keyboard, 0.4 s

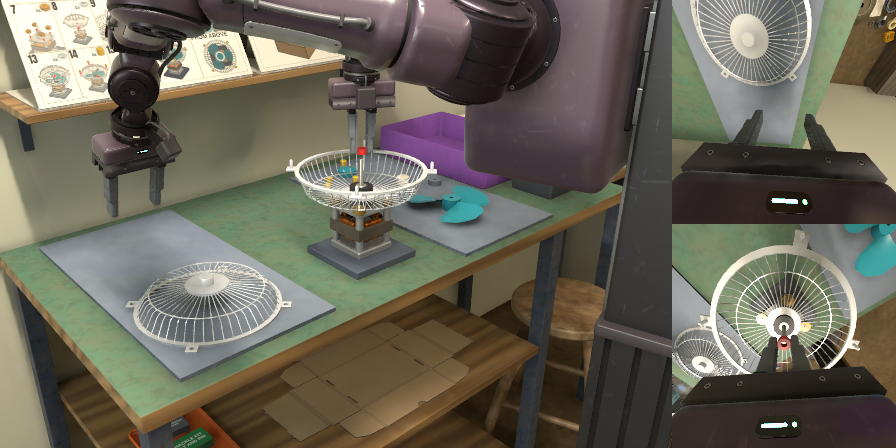R 42 367 1173, 0 100 -1, 99 0 17, 18. L -319 392 975, -19 96 22, -75 0 -66, 60. Base. Camera 589, 0 41 91, 100 1 0

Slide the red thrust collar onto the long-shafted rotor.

R> f12 x17
